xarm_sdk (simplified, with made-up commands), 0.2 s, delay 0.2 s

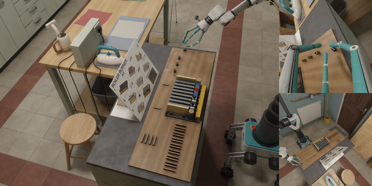R 681 -269 81, 63 33 -71, -64 -31 -71, 30, tips 0 -21 199, 19 10 200, -19 11 199. Base. Camera 485 1201 1202, 25 -62 -74, -95 -29 -7
arm.set_servo_cartesian([680.6, -269.2, 80.5, -135.0, 0.9, -63.3])
arm.set_gripper_position(145)
arm.move_thumb(0.0, -21.0, 199.2)
arm.move_index(18.8, 10.5, 199.7)
arm.move_middle(-18.7, 10.6, 199.2)
base.move(0.0, 0.0, 0.0)

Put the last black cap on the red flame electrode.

arm.set_servo_cartesian([680.3, -269.6, 58.7, -135.1, -0.2, -62.2])
arm.move_thumb(0.0, -20.5, 199.2)
arm.move_index(18.3, 10.3, 199.0)
arm.move_middle(-18.7, 10.7, 199.1)
base.move(0.1, 0.0, 0.0)
